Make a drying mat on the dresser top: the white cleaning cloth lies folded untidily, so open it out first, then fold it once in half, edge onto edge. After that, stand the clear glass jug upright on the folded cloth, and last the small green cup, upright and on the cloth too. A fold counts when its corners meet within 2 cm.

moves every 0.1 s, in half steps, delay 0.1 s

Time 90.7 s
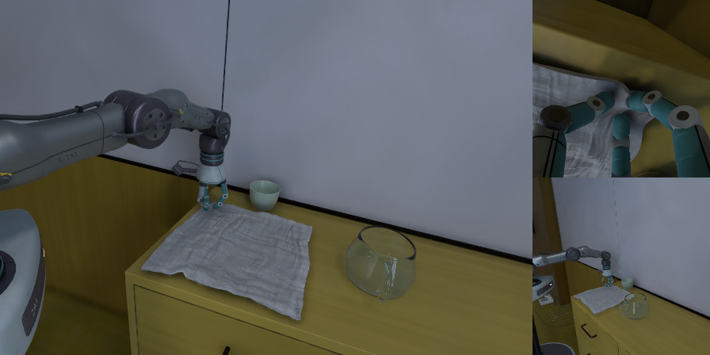C524 R477610430500600501546499589013t500487623i510506623m487507623e451541380

Ri496498500
Ri496498501
Ri496498500
Ri496498500
Rt500506498i491495495m508495497
R501506496t500519490i477487481m523487484
Rt500529479i467481462m534480467
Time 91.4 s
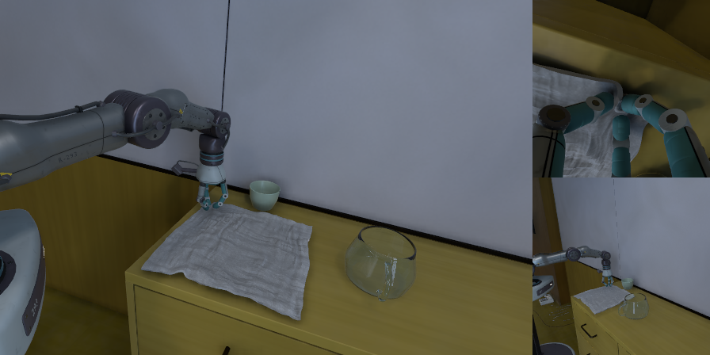C524 R477611430501600501546499589009t500487622i506503623m488507622e451541380

Rt500530477i466480458m533481464
Rt500528477
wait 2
R498482491
R498458483
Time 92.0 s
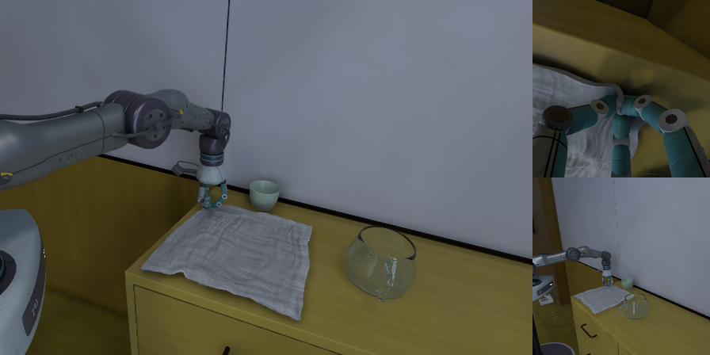C524 R477609430500600500546500589003t500491620i505503622m492505620e451539379

R493436468t500527478m532482466
R488424452
R483424439
R479434430
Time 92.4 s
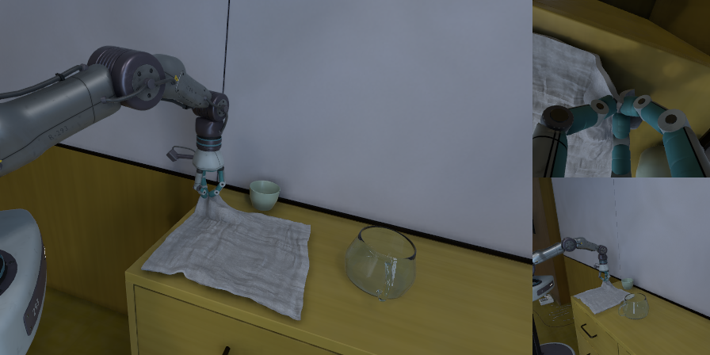C524 R475597423501600501546499589003t500491620i505503622m492505620e449524375

R475454419
R473476410
R474498412498500502500
R477516419
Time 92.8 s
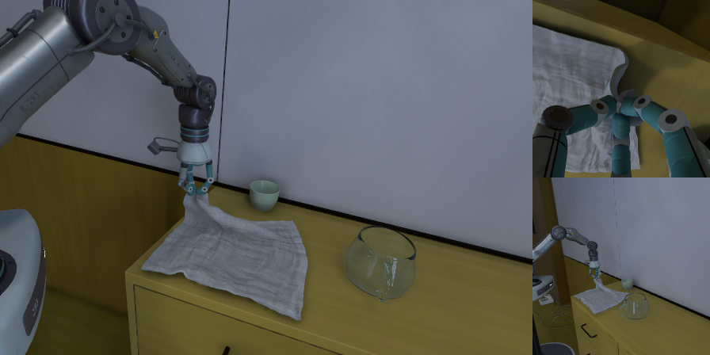C524 R469589405501600501546499589003t500491620i505503622m492505620e445503363

R481530430
R482538441
R483542447
R485542449
